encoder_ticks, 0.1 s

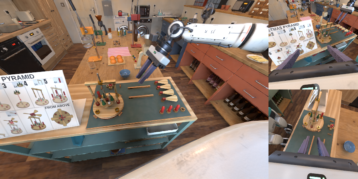R joints 112 57 -112 96 -51 65 -57, 490 -190 180, 5 55 -83, 100 -8 1, 35. L joints -21 43 75 138 -70 97 -8, 306 345 261, 65 -51 -56, -54 -83 12, 128. Torso joints 388. Base. Head -21 47. Camera 145 -28 497, 64 -24 -73, -35 -94 0
3324,2702,772,3139,1466,2783,1399,35,1809,2541,2898,3617,1253,3154,1953,128,388,0,0,2048,1813,2578

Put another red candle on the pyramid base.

3354,2841,757,3234,1414,2791,1451,35,1809,2541,2898,3617,1253,3154,1953,128,388,0,0,2048,1814,2578
